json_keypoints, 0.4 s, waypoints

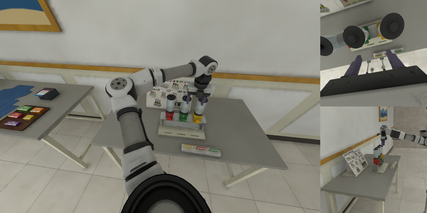R 738 -135 312, 7 0 -100, -3 -100 0, 71. Base. Head 7 44. Camera 252 10 722, 72 9 -69, 12 -99 0
{"arm": {"points": [729.7, -134.1, 431.4, 739.1, -89.3, 311.6, 736.4, -180.1, 311.8]}, "base": [0.0, 0.0, 0.000], "head": [0.120, 0.760]}

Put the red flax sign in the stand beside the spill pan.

{"arm": {"points": [626.1, -191.2, 307.3, 651.2, -147.4, 189.5, 648.7, -237.3, 189.8]}, "base": [0.0, -0.2, 0.000]}
